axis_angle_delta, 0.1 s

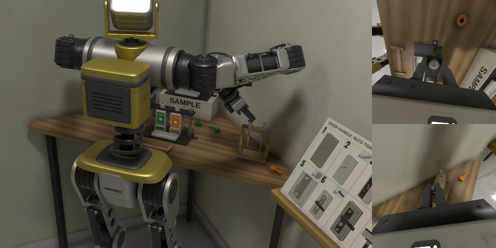R 388 -336 177, 33 -61 -72, -88 -47 0, 9. L 459 111 132, 0 0 -100, 100 -9 0, 36. Base. Camera -1036 -500 848, 85 26 -45, 31 -95 5

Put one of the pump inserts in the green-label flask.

right position: 0.0 0.0 4.3; rotation: -0.91 -0.40 -0.04 0.1; gripper: 0.0
left position: 0.0 0.0 0.5; rotation: 0.00 0.00 -1.00 11.0
base: 0.0 0.0 0.0
